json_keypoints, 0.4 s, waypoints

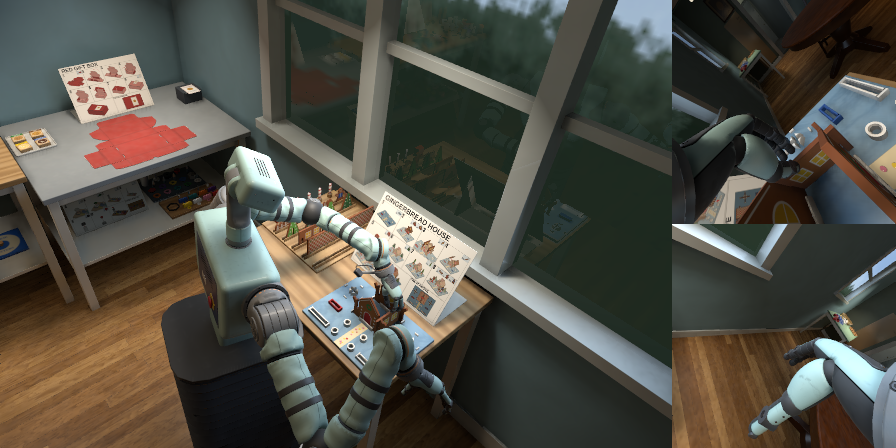R 307 -517 278, 0 0 -100, 70 -71 0, 81, tips 13 -10 103, 18 89 104, 3 90 105. L 465 -123 108, 2 -4 -100, -29 96 -4, 10, tips 12 -29 105, 19 -51 106, 3 -52 106. Base. Camera -182 -951 1297, 35 68 -64, 91 -42 5
{"right": {"points": [307.0, -517.3, 397.6, 271.8, -481.5, 277.6, 342.2, -553.3, 277.6], "thumb": [12.6, -10.3, 103.3], "index": [17.8, 89.0, 104.3], "middle": [3.4, 89.6, 105.3]}, "left": {"points": [463.5, -118.7, 228.0, 461.0, -108.7, 107.5, 469.8, -137.6, 108.7], "thumb": [12.2, -28.6, 104.7], "index": [18.6, -51.0, 106.0], "middle": [3.1, -51.9, 106.4]}, "base": [0.0, 0.0, 0.000]}

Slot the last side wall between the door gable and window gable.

{"right": {"points": [306.9, -516.9, 397.8, 271.7, -481.1, 277.8, 342.1, -553.0, 277.9]}, "left": {"points": [452.9, -45.2, 271.1, 448.2, -29.4, 150.4, 460.3, -68.8, 151.9], "thumb": [12.2, -22.6, 104.7], "index": [17.7, -56.6, 105.0], "middle": [3.1, -56.7, 105.4]}, "base": [0.1, 0.1, 0.000]}
